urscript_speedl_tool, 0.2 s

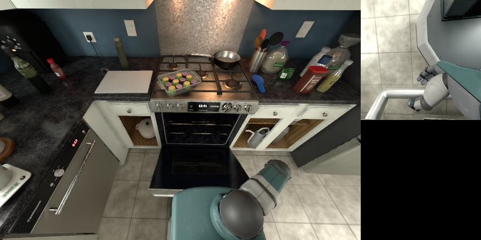R 423 1121 191, 68 46 57, -29 89 -37, 49, tips 16 12 124, 24 76 125, 6 76 126. Base. Head 0 50. Camera 1539, 0 77 64, 100 0 0

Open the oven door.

speedl(in_tool([-0.002, -0.004, -0.133, 0.00, 0.07, 0.03]), a=5)
rq_move(147)
set_thumb([0.000, 0.009, 0.001])
set_index([0.000, 0.000, 0.000])
set_middle([0.000, 0.000, 0.000])
set_base([0.000, 0.000, 0.00])
set_head([0.00, 0.00])
